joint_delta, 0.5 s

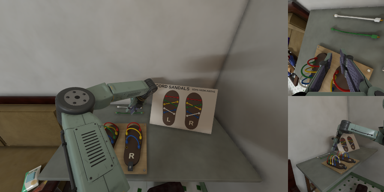R joints -47 113 103 95 97 92 -64, 800 142 130, 15 53 -84, 36 -82 -45, 23. Torso joints 618. Base. Camera 245 6 609, 84 6 -54, 7 -100 0

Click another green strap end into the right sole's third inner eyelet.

R523462526395594468160500 B500500500
